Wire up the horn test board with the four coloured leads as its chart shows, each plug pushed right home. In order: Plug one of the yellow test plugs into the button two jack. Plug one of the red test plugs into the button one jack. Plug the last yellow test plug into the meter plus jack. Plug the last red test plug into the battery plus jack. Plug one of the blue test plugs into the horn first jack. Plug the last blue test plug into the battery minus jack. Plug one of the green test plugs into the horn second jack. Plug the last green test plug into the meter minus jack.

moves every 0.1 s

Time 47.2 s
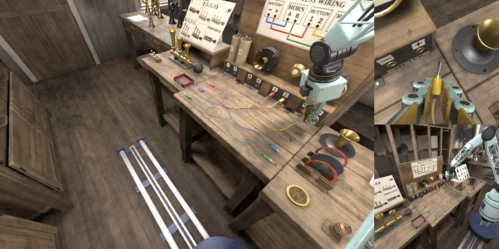C548 R641626374535594502505500400015e583457301

R503499499500481501500
R503498499500481500500
R504498499501482500500
R503499498500482500500
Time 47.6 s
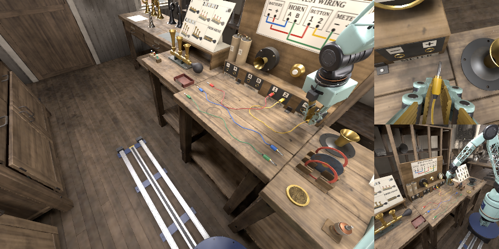C548 R643625373533594511533500405015e584455296

R503499498500481500500
R503499499500482500500
R504500499501483501500
R505506501500486501500
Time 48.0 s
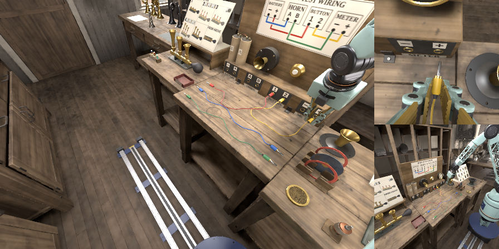C548 R644625373529594519556500417015e586453292

R507513503500491500500
R506515504500496500500
hold
R500500500
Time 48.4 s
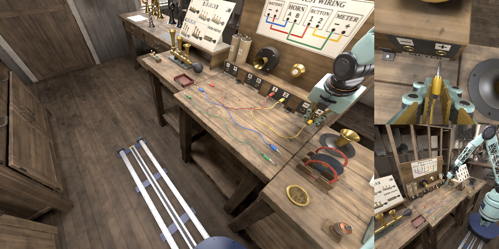C548 R646629374527594521561500421015e590455294

hold
hold
R503501503500499500500
R507501505501499500500
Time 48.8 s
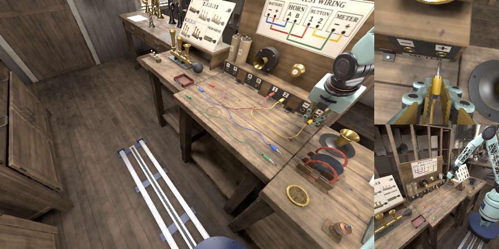C548 R647629374528594521561500421015e590455294

R508501506501499500500
R507499505
R507499505
R507499505
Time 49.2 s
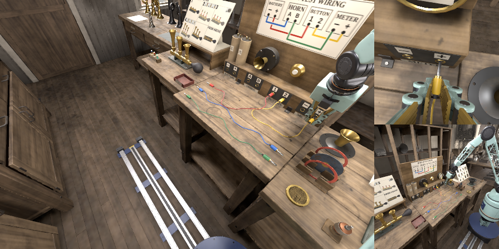C548 R650629376527594522562500422015e592457295

R507500506
R508500507500500499500
R510500508
R511499509
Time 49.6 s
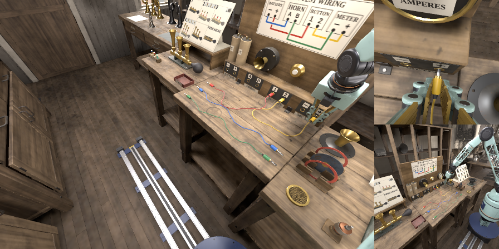C548 R653630379527594521562500421015e593458297

R511500508
R511499510
R511499510
R509500508
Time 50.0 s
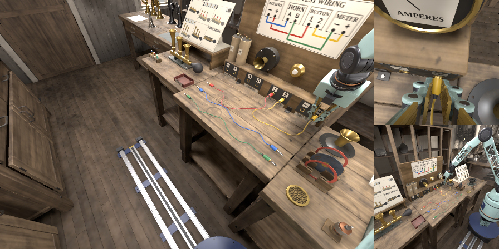C548 R656629381527594520562499421015e595459299

hold
R505500504
R503500503
R502500502
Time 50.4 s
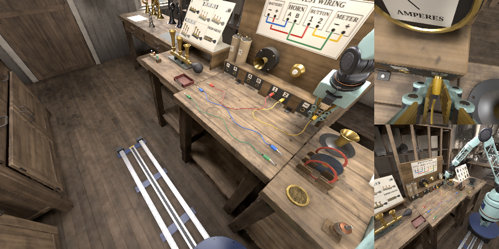C548 R656629381527594521562500421015e595459298

hold
hold
R502500502500500500514
R502500502501500499500
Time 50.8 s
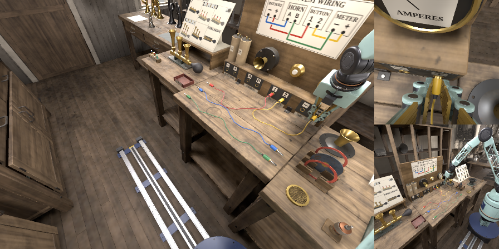C548 R656629381527594521562500421015e595459298

hold
hold
hold
hold
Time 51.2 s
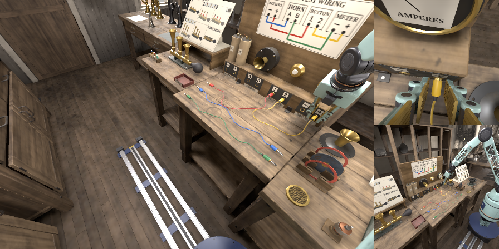C548 R656629382527594522562500422030e595459298

R499498499
R496487497500496500500
R491476496500492500500
R480473502500487500500
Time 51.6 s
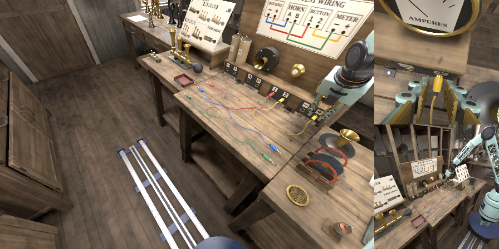C548 R654624381527593524566500425030e593456294

R470478514500484500500
R461489525499483501500
R457498532499483501500
R456505536500484501500
